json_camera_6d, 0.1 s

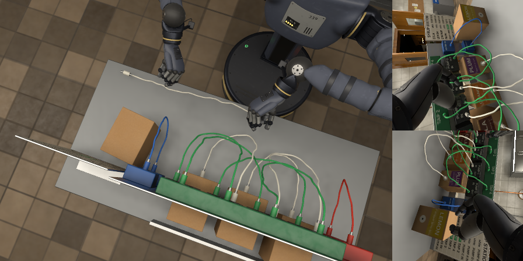R -113 -181 1123, -58 53 62, 58 80 -15, 14, tips 16 26 124, 15 67 125, 7 43 74, -10 40 66, -22 39 59. L 208 -12 1031, 9 82 57, 99 -11 -1, 14, tips 15 -26 124, 15 -67 125, 6 -43 74, -10 -40 66, -21 -39 60. Base. Camera 1345, -2 -16 -99
{"right": {"position": [-0.113, -0.181, 1.123], "rotation": [0.571, -0.276, 0.774, 0.583, 0.799, -0.145], "gripper": 0.014, "thumb": [0.016, 0.026, 0.124], "index": [0.015, 0.067, 0.125], "middle": [0.007, 0.043, 0.074], "ring": [-0.010, 0.040, 0.066], "little": [-0.022, 0.039, 0.059]}, "left": {"position": [0.208, -0.012, 1.031], "rotation": [-0.056, -0.566, 0.822, 0.994, -0.107, -0.006], "gripper": 0.014, "thumb": [0.015, -0.026, 0.124], "index": [0.015, -0.067, 0.125], "middle": [0.006, -0.043, 0.074], "ring": [-0.010, -0.040, 0.066], "little": [-0.021, -0.039, 0.060]}, "base": [0.000, 0.000, 0.000]}

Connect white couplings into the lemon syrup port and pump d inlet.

{"right": {"position": [-0.148, -0.198, 1.149], "rotation": [0.623, -0.180, 0.762, 0.441, 0.885, -0.152], "gripper": 0.014, "thumb": [0.016, 0.026, 0.124], "index": [0.016, 0.068, 0.125], "middle": [0.007, 0.044, 0.074], "ring": [-0.010, 0.040, 0.066], "little": [-0.021, 0.040, 0.059]}, "left": {"position": [0.225, -0.029, 1.069], "rotation": [-0.157, -0.541, 0.826, 0.968, -0.251, 0.019], "gripper": 0.014, "thumb": [0.016, -0.026, 0.124], "index": [0.015, -0.067, 0.125], "middle": [0.006, -0.043, 0.073], "ring": [-0.010, -0.040, 0.065], "little": [-0.021, -0.039, 0.060]}, "base": [0.000, 0.000, 0.000]}
